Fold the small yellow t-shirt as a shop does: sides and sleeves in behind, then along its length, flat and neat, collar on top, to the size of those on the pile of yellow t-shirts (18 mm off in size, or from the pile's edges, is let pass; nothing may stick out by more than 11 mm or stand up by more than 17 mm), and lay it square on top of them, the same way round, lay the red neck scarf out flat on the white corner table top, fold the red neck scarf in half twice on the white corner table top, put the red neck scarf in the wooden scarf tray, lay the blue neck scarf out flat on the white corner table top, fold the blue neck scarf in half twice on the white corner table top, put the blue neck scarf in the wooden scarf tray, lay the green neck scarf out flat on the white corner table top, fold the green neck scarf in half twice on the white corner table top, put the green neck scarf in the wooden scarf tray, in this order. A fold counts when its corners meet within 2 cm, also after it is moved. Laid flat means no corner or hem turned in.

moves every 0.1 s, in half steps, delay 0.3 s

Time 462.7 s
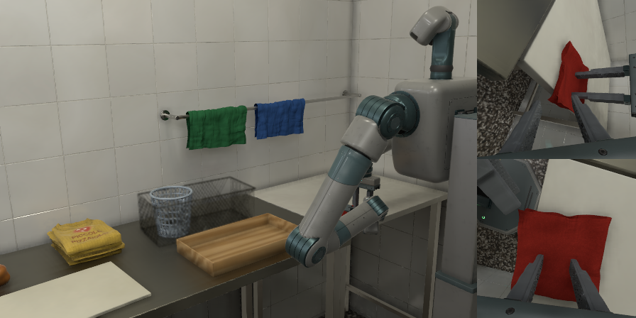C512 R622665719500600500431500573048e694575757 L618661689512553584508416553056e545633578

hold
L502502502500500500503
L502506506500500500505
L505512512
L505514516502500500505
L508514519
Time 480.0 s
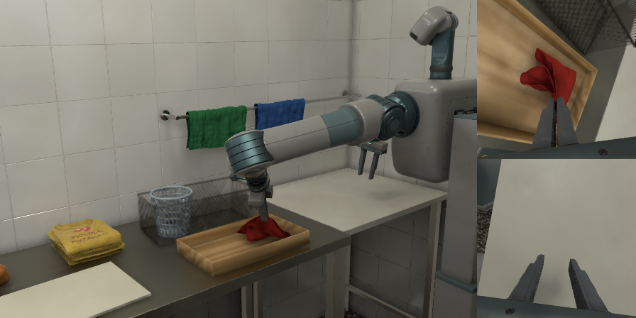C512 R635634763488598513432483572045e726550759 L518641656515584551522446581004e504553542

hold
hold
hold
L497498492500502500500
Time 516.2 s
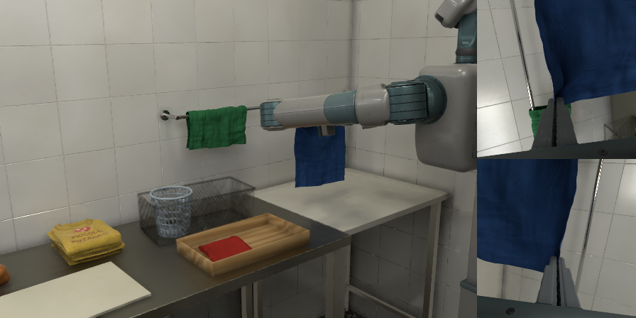C512 R610572785443526578484404521002e733550743 L557571744442526577515596479003e528545642

R470528551483500489500 L472528547485502489500
R474524544485500489500 L473524540487502489500
R479522538487500491500 L479520534489500491500
R484514527491500493500 L484516525491500493500
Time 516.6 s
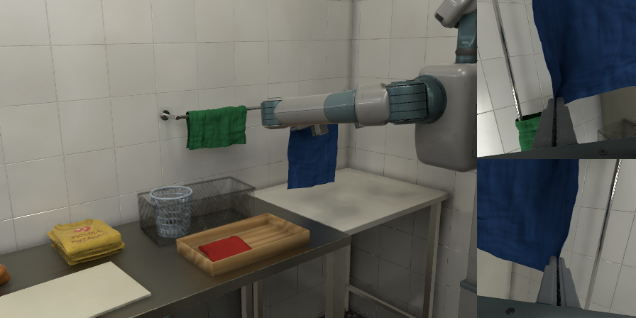C512 R605577793445536575478407529002e727546745 L552576752444537575522593470003e528543643

R490510519494500495500 L489512517494500495500
R498514504496500496500 L496514502494500497500
R505520490496500496500 L505520490496500496500
R514530477496500496500 L516530477496500496500
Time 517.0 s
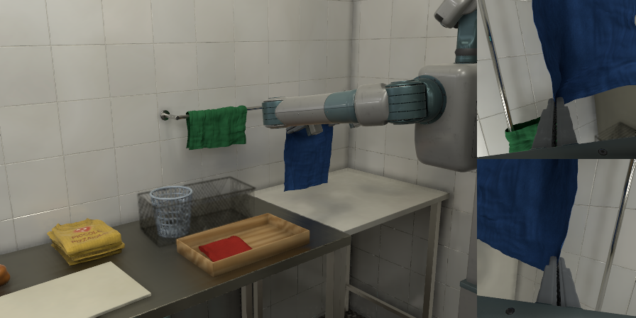C512 R601581800447545572473411536002e722544746 L549580759447545572527590464003e530543645

R523542466494500495500 L523542466494500495500
R530556455492500495500 L530556455492500495500e499524494
R538566449489500493500 L536566447491500493500
R541572442489500493500 L539572441491500493500
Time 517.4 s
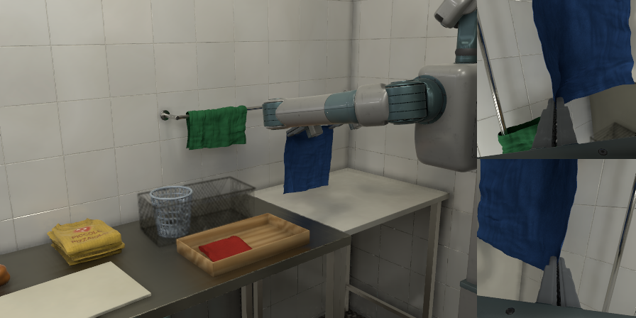C512 R601584801448548571472412538002e721544746 L549584759448548571528588461003e530544645

R543574440489500493500e523524492 L543576438489500493500
R543574438491500493500e523522492 L543576438489500493500
R543574438491500493500 L543574438489500493500
R543574436491500493500 L545574438491500493500
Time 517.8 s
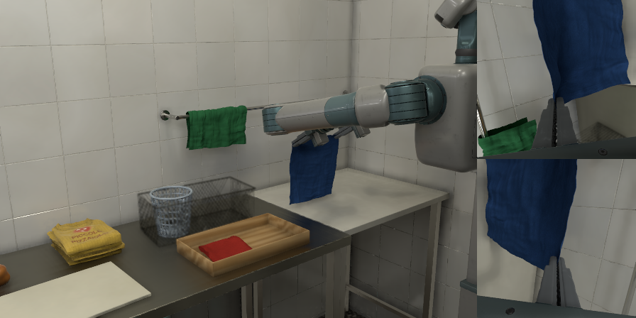C512 R607595792450554568468416543002e725548745 L555595750450554568532584457003e530549644

R545574436491500493500 L545574436491500493500
R545574436491500493500 L545574436491500493500
R545572436491500493500 L545574436491500493500e509542491
R545572436489500493500 L545572436490500495500
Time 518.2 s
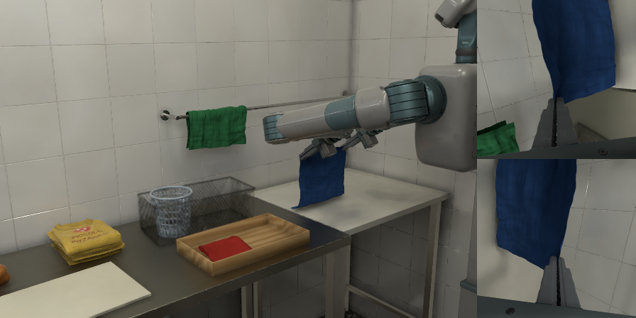C512 R614606784452558566466419547002e730552743 L561606742452558565535581453003e530556642

R545572436489500493500 L545572436490500495500
R547572436491500493500 L545572436491500493500
R547572436491500493500 L545572436491500493500
R545572434491500493500e519530484 L545572436492500495500
